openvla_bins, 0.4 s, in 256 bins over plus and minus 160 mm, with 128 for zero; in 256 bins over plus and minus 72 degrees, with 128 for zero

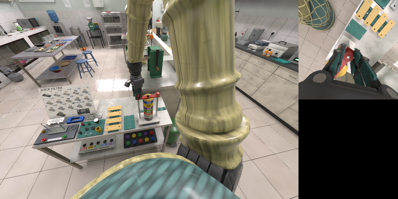R -84 -32 717, -1 73 69, -48 -60 63, 25. Base. Head -41 44. Camera 802, 0 -72 -69

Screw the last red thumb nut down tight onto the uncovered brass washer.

128 128 128 128 144 143 91 128 128 128 128 128
